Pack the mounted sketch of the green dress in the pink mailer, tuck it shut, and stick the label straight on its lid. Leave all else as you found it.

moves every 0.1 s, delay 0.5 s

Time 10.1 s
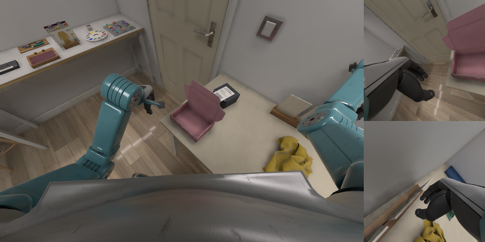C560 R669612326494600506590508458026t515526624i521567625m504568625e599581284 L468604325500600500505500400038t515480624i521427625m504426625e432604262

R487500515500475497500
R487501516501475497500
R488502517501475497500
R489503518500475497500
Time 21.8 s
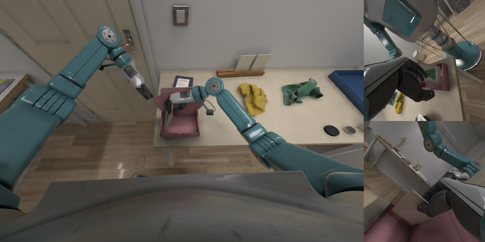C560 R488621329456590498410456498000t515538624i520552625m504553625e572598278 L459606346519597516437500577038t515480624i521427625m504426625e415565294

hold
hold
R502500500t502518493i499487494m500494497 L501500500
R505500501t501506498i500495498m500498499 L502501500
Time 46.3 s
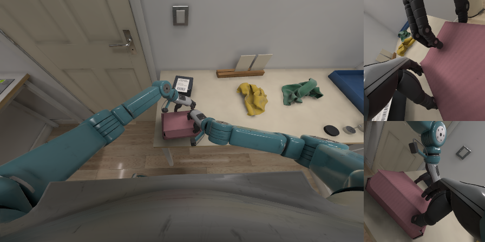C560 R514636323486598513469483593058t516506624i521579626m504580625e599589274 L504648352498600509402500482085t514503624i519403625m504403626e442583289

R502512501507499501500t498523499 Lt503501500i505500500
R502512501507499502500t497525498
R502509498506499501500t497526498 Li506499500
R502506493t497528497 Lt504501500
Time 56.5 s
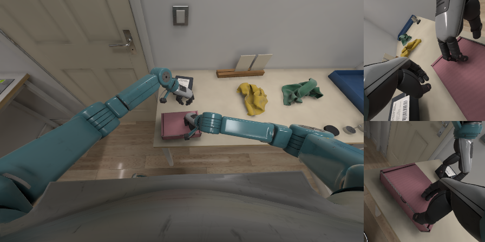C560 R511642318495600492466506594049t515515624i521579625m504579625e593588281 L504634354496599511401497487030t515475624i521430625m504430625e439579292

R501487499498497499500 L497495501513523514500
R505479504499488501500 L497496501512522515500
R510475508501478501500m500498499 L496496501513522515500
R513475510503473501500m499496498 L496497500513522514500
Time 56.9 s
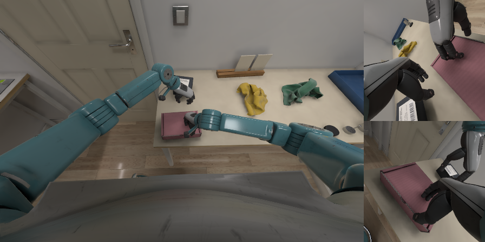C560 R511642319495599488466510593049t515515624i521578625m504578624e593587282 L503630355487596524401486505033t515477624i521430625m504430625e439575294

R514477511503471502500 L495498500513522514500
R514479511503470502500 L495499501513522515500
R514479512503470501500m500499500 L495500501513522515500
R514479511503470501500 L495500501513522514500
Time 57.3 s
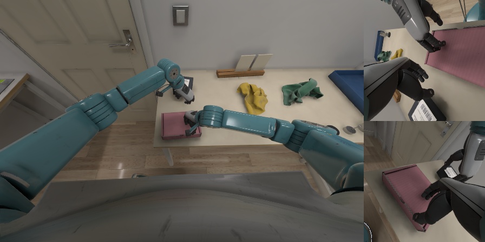C560 R513636319497599487455510589052t515515624i521579625m505584627e597581285 L501627356479586547413462531032t515476624i521430625m504430625e440572296

R514479511503470501500 L495501502513521514500
R514480511503470502500 L494501503513521514500
R514480511503469502500 L495501504513522515500
R514479511503469501500 L495503505513522515500
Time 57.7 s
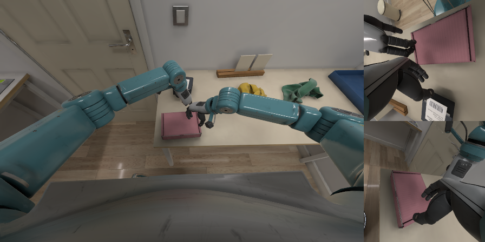C560 R519625325500600492419505558050t515514624i521579625m504580625e606569287 L499626357482568571441435547032t515477624i521430625m504430625e437570297

R513480510503471501500 L495505507514521514500
R508487506502481501500 L495510511514520512500
R503496502500492500500 L497516516514517511500
L500523521512511507500
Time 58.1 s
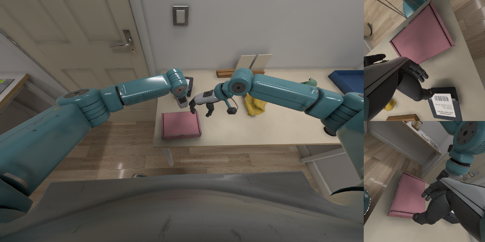C560 R525617329501600496403501523050t515514624i521579625m504579625e608562289 L497625359493552585468418548032t515477624i521430625m504430625e435568297

R500500500 L503526522509504502500
L503519515
hold
L500501500500500499500
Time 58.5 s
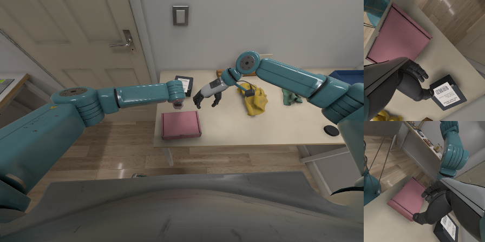C560 R529610333499600500401499490050t515514624i521579625m504579625e606560292 L496628363512534593499406534032t515477624i521430625m504430625e433569297

hold
hold
L503505509500499500500t500499500i500502500m500502500
L505509517t500496500i500505500m500505500
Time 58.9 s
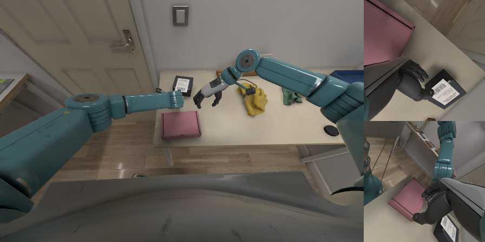C560 R529610333500600499401500489050t515514624i521579625m504579625e606559292 L497636370517525595505403524032t515477624i521430625m504430625e438573296

L505509522i500505500
L504506522t500496500i500505500m500505500
L503502519t500496500i500505500m500505500
L503501514i500505500m500505500
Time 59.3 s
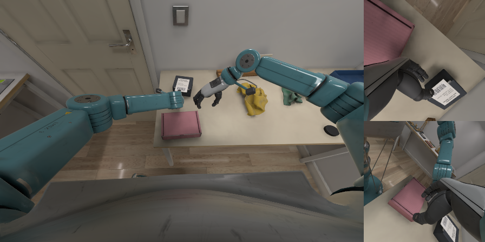C560 R529610333500600499401500489050t515514624i521579625m504579625e606560292 L497636371517524595504403524032t515477624i521430625m504430625e440573295

L502500508t500496500i500506500m500505500
Lt500496500i500506500m500505500
L499500500t500496500i500506500m500505500
Lt500496500i500506500m500505500
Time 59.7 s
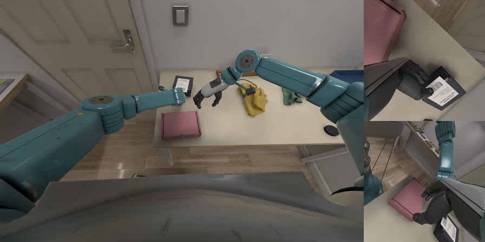C560 R529610333500600499401500489050t515514624i521579625m504579625e606560292 L499639380517524596504403524020t515472624i521437626m504436625e451573295

Lt500496500i500506500m500505500
Lt500496500m500505500
Lt500496500m500504500
Lt500496500
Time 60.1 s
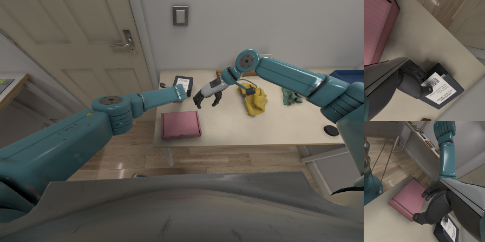C560 R529610333500600499401500489050t515514624i521579625m504579625e606560292 L500639383517524596504403524009t515467624i521444626m504443625e454573295

Lt500498499i500504498m500501499
Lt500493497i499508497m500503498
Lt501487495i499512495m500504497
Lt501485494
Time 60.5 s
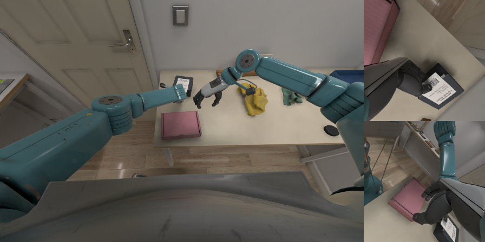C560 R529610333500600499401500489050t515514624i521579625m504579625e606560292 L499639382517524596504403524000t515463624i521449626m504448626e454573295

hold
hold
R499504502t500505500i500494500m500494500 L499495496t501486495
R498508504t500511500i500489500m500489500 L498488491e479500503
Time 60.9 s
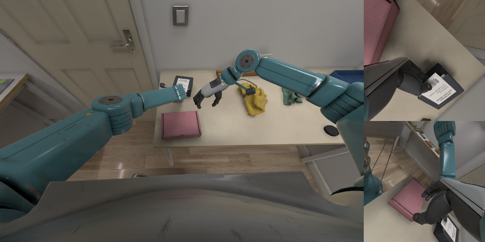C560 R529610333500600499401500489050t515514624i521579625m504579625e606560292 L499639383517524596504403524000t515462624i522450625m504450624e454573294

R497510504t500511500i500489500m500489500 L497482483i497510496
R497510504t500508499i500495499m500498499 L496476478499500500500m501504498
R497510504501501500500t500499500i500498500m500498500 L497473471498499500500
R497510505t500502500i500498500m500498500 L500474464498499500500
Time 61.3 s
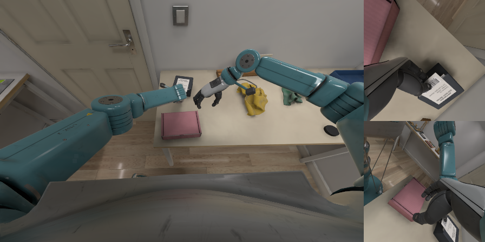C560 R529611333500600499401500490048t515515624i521578625m504578625e605560292 L499639382517524596504403524000t516461624i523451625m504450624e453572295

R497510504t501510498i499492499m500495499e495501503 L508480457498497500500
R497510504t500501500i500499500m500498500 L517487453497494500500
R498509505t500503500i500498500m500498500 L523493451497493501500
R498510505t499496501i500503501m500501501 L526496451498492501500
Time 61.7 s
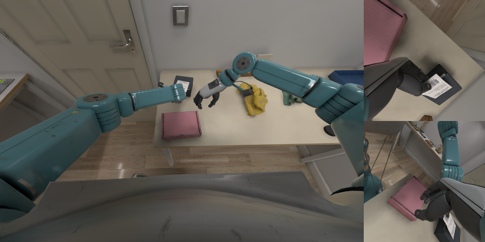C560 R528615335500600500401500490029t515525624i521568625m504570625e603562293 L498630373516526595504403526000t515462624i521452625m504449624e439571297

R497509505 L526497450498492500500t503485495
R497509504500501500500i500502500 L526496450498492500500
R497510504 L523497450498492500500e528519487
R498510504 L518498452498493500500e524521484
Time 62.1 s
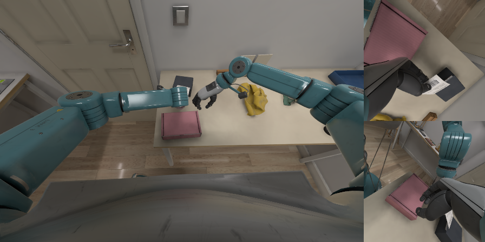C560 R527619337500600500400500490021t516529623i521564625m504566625e601563294 L502624356511529595503404529000t514462624i521452625m505449624e437572296

R497510505 L501500458498494500500
R497510506 L481503466499495500500t504483494m500507497e488508495
R496510504 L464508481i499509496e470504500
R497509504 L460508492t503493497
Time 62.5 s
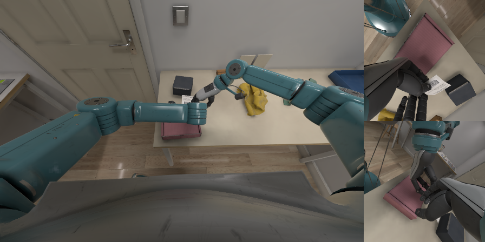C560 R525623339500600500400500491024t515527624i521566625m504566625e599565295 L513622335500532595500405532000t515462624i521452625m505449625e448577293

R499506503500501500500 L474505498t503492497
R500502501 L491502500t504491497i500505498m500506498
Lt504493498i500503499m500505498
Lt503498500i500501500m500504499
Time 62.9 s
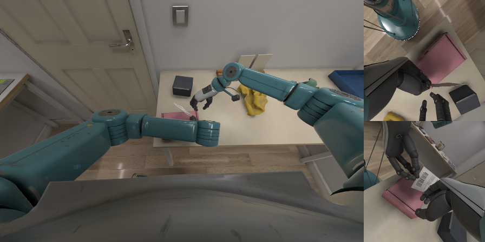C560 R524627340500600500400500491025t515527624i521567625m504567625e596567296 L510623319492534594497406534000t513456622i520456624m504450625e445582290

Lt503499500i499500500m501503499
L500500500500500499500t504500500
R500500500 L499500500500503495500t505498500
L498500500501506490500
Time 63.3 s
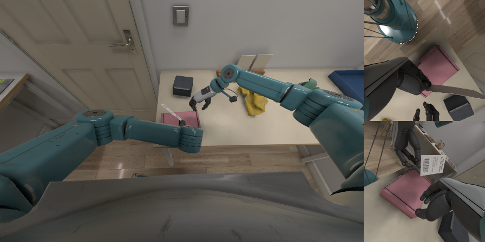C560 R524629341500600500400500492025t515527624i521567625m504567625e595568296 L501625318492534594497406533000t512455622i521458623m504450625e438582290

L497500500502507488500i500501500
L498500500502507487500m500504498
L499500500502507487500
L498500499501507487500
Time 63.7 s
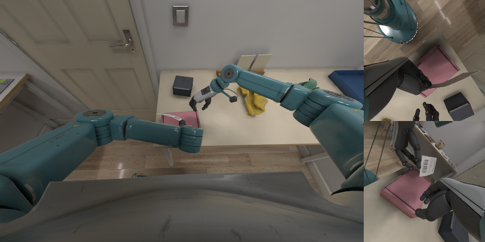C560 R524629341500600500400500492025t515527624i521567625m504567625e595568296 L501625318494534594495406534000t511457623i520457623m504449626e436582289

L498501499501507488500t505497499
L498501500502507488500m500505498
L499500500502507487500
L498500500502508487500t505496499i500502499
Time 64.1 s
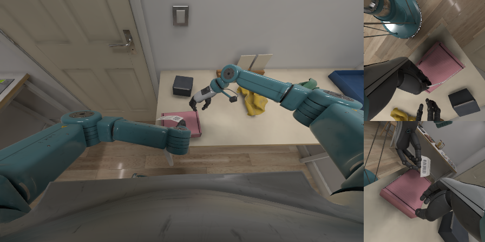C560 R524629341500600500400500492025t515527624i521567625m504567625e595568296 L501625318510531595481407532000t511456623i520457623m504449626e425582287

L498500500502508487500
L498501500502507488500t505497500i500501500m501504498
L499501500502507488500
L499501500502507487500
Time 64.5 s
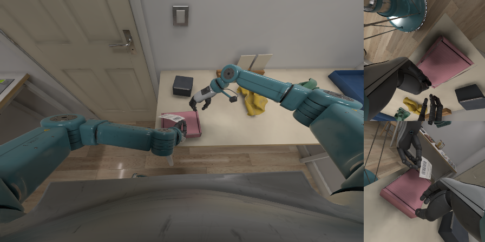C560 R524629341500600500400500492025t515527624i521567625m504567625e595568296 L501625318523526594469411533000t511456622i520457623m503449626e414582283

L498500500501507487500
L498501500501507487500
L499501501502507487500m501505498
L499501500502507487500t505496499
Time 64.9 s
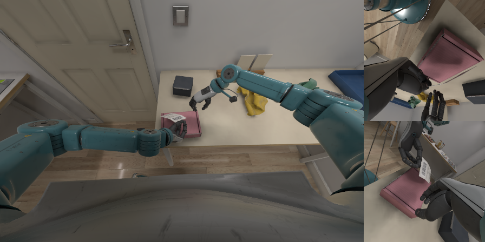C560 R524629341500600500400500492025t515527624i521567625m504567625e595568296 L500624317539517591455417534000t511456623i521457623m504449626e404581278

L499501500502508488500
L499501500502508488500
L499501500502507487500t505495498i499502499
L499501500502507487500
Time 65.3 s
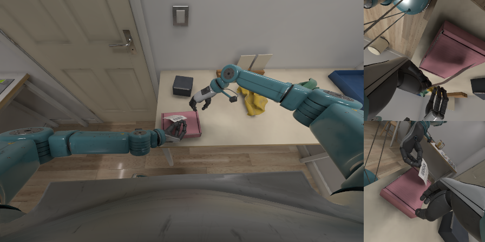C560 R524629341500600500400500492025t515527624i521567625m504567625e595568296 L500624317548508587445425537000t511456623i521457623m504449626e398582271

L499501500502507487500m500506497
L500501500502507487500
L500501500502507487500t505493498i500503499
L500501500502507488500t505494498i500502499
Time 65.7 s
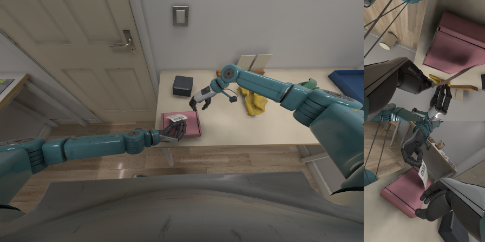C560 R524629341500600500400500492025t515527624i521567625m504567625e595568296 L500624317558496581436435542000t511456623i521457623m504449626e395585264

L500500500501504493500t505496499i501500500m501504498
Lt505495499i500501500m501505498
Lt505494498i499503499m501506497
L500500500t504495499i499502499m500505497
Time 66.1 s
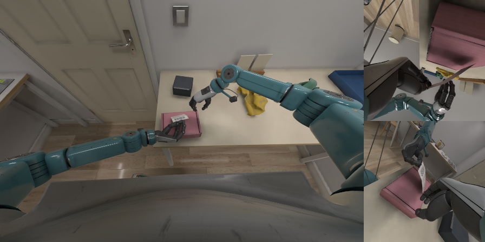C560 R524629341500600500400500492025t515527624i521567625m504567625e595568296 L500624317564482575430447547000t511457623i520458623m504450626e397591257

Lt504497500i500501500m500505498
hold
L499503501502502502500t505497499
L498507501505504504500
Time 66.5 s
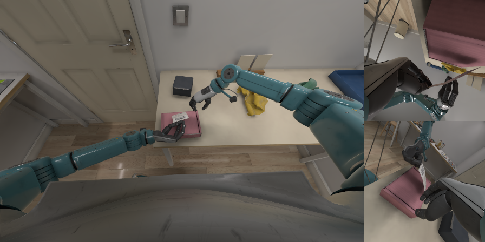C560 R524629341500600500400500492025t515527624i521567625m504567625e595568296 L500624317566475571428452550000t511456623i521457623m504449626e398593256

L497509501506505505500
L498509500505505505500
L498508500505505504500
L498508501506505505500
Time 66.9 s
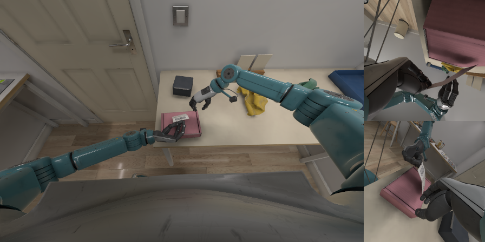C560 R524629341500600500400500492025t515527624i521567625m504567625e595568296 L500624317566475571428452550000t511456623i521457623m503450627e398592256

L499507501506505505500
L499507501505505504500
L499505500503503503500
hold
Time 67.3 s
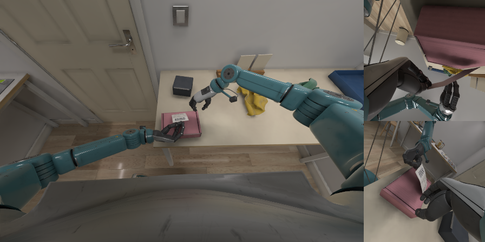C560 R524629341500600500400500492025t515527624i521567625m504567625e595568296 L499628317573475563436442551000t511457623i521458623m503450626e398591259

hold
hold
R496500500500499500500 L501503500500500496500
R492501500 L502506500500500492500
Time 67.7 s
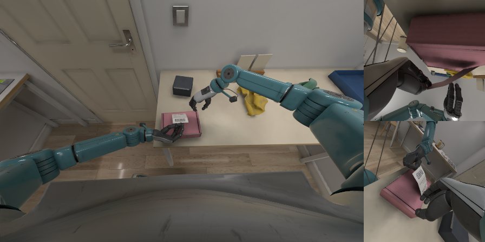C560 R524629341500600500400500492025t515527624i521567625m504567625e595568296 L499631317578475557443435550000t511457623i521458623m503450626e399590261

R486502499 L502508498498500494500
R481504499 L501508496496499498500
R476506498 L500508496494499499500
R472507497 L500508496493500499500
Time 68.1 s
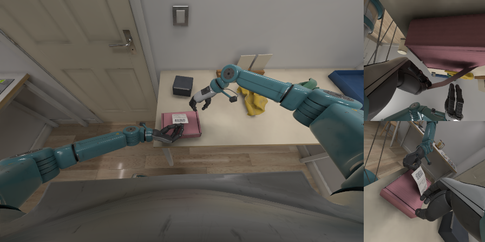C560 R523629341500600500400500491025t515527624i521567625m504567625e594568296 L499631317578474556442436550000t511457623i521458623m503450626e400591261

R471508497 L500507497493500500500
R471509497 L500506498493500500500
R474509498e479502506 L500505498493500499500
R477508498 L501504499495500499500
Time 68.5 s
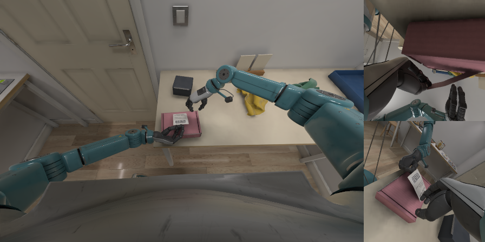C560 R515631341500600500400500491025t515527624i521567625m504567625e589569298 L499635316576472559438442553000t511457623i521458623m503450626e402594259

R484506499 L501502500497500500500
R491505499 L500501500t503496499
R496502500
R499501500
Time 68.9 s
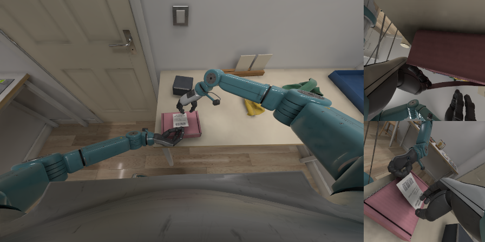C560 R505634339500600500400500491025t515527624i521567625m504567625e580571300 L499637315576477561438447558000t511457623i521458623m503450626e403594259

hold
hold
R498500501 L498500500500503500500
R495501501 L496500500500505500500
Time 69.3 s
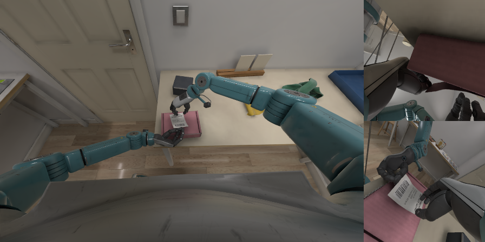C560 R499637339500600500400500491025t515527624i521567625m504567625e576572300 L500638315576479562437450560000t511457623i521458623m504450626e403594259

R492502501 L495500500500505500500
R492502500 L495500500500505500500
R494502500 L495500500500505500500
R495502499 L496500500500504500500
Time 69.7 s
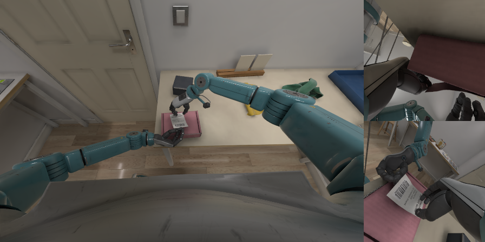C560 R498637339500600500400500491025t515527624i521567625m504567625e575572300 L499638315577479560438450561000t511457623i521458623m504450626e403594260

R496502499
hold
hold
hold
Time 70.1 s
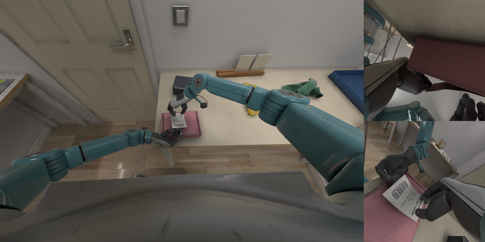C560 R495638339500600500400500491025t515527624i521567625m504567625e572573301 L497638314582479554444450566000t511457623i521458623m504450626e403592263

R502504501
R503508501500499499500
R502510501
R500509500500500500500
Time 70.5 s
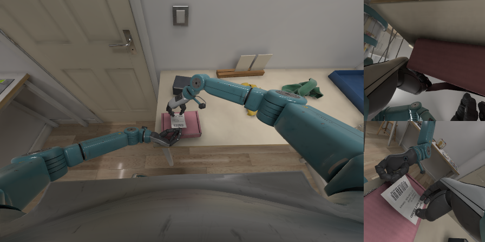C560 R494638339500600500400500491025t515527624i521567625m504567625e571573301 L497638314582479553444450566000t511457623i521458623m504450626e403592263

R500508500
R500506500
hold
L500500500500501500500
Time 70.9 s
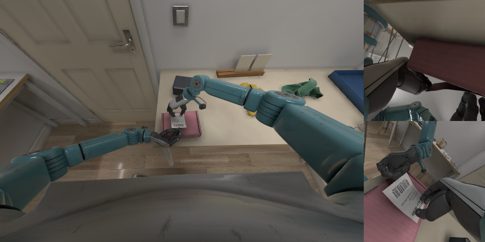C560 R495641339501600500401501490025t515527624i521567625m504567625e570574300 L497638314582479553444450566000t511457623i521458623m504450626e403592263

Lt504498500i500495502m501501498
Rt500501501i500501501
Lt504497500i500497501m501502498
Ri500502501 Lt505495499i500500499m500504498
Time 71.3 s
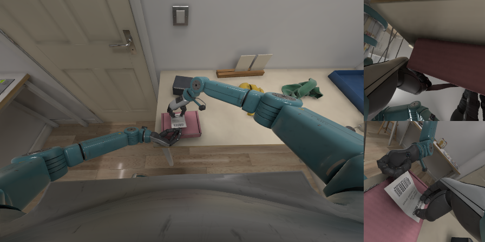C560 R495642340500600500400500490025t515526624i521566625m504566625e570575300 L497638314582479553444450566000t511457623i521458623m504450626e403592263

Rm500501500 Lt505494498
Lt505490496i499503498m500506496
Rt499501500 L500501500t505489495i499505498m501507496
Ri500502500 L500502498t505497499i499500500m501505498
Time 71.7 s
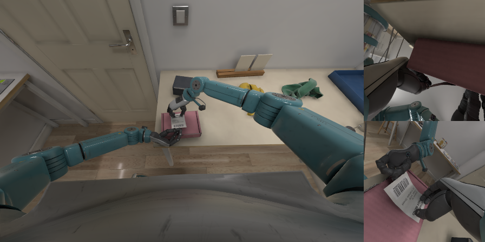C560 R495642340500600500400500490025t515526625i521566626m504566625e570575300 L497638314582479553445450567000t511456623i521455624m504448626e403592264

L500502497t504503501i501497502m500503499
Rt499501499 L500502496t503502501i501496502m500502499
L500502495t503502501
L500502493t503502500i501497501
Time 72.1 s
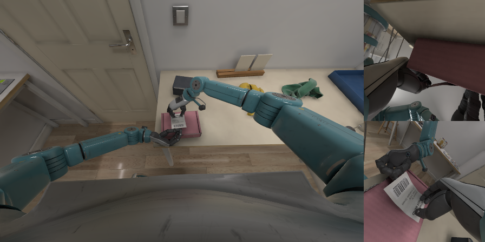C560 R495642340501600500400501490025t515527625i521566626m504567625e570575300 L497638314582479553445450566000t511454622i521455623m504448626e403592264

L501501491
L501500489i502496501
Rm500500501 L501499488t502502500
L501497486
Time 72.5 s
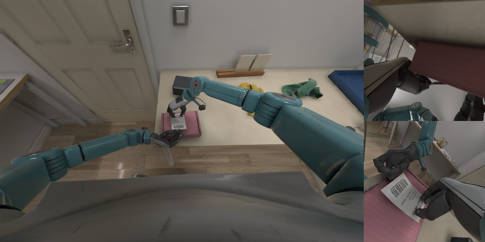C560 R495642340500600500400500490026t515526624i521567625m504567625e570575300 L497639312582479553445450566000t511456623i521454624m503448626e402592262

L500495485i502494502
L498492485
Rt499502500 L498493489
hold
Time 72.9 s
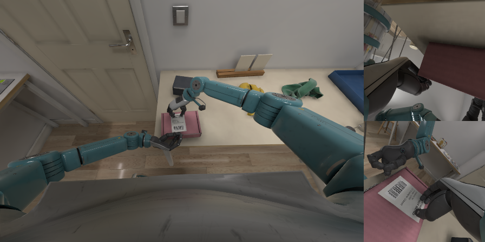C560 R495642340500600500400500490026t515526624i521567625m504567625e570575300 L498639308582479553445450566000t511457622i522456623m504448626e401593260

L500500499t501502500i502494502
hold
hold
R501506498
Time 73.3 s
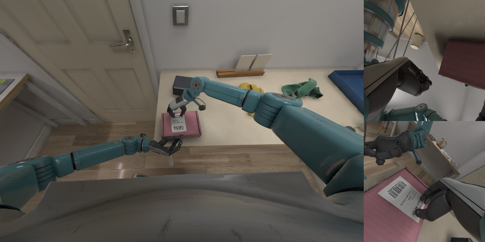C560 R495642340500600500400500490025t515526624i521567625m504567625e570575300 L497636301582479553445450566000t511457622i522455624m504448626e397591256

R502505497i501501500
R503504493 Lm500501500
R503504490 Lt501500501
R503504486m501501500
R504504484 Lm500502499
R504504482i499500500 Lt501499500i500498501
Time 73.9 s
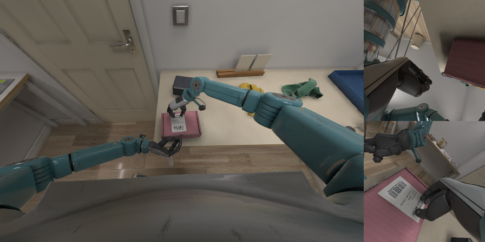C560 R495642339500600500400500490025t514527624i521567625m504567625e570575300 L497636301582479553445450567000t512459622i523453625m504449625e397591256

R504504481t501499500 Lm501502499
R503505481m499500500
R503504482t502498500
R503504482t503498501 Lt500499500
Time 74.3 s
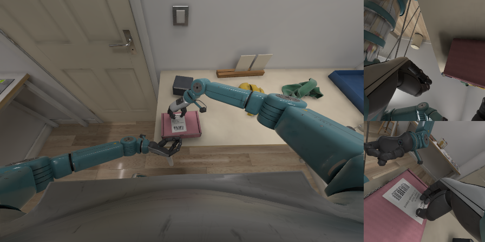C560 R496642335500600501400500490024t514528624i522567625m505567625e575575299 L497636301582479553445450567000t512459622i523452625m504449626e397591256

R504504482 Li500501500
R503504482i500500501
R503504483 Li499501499
R502504485t503499500
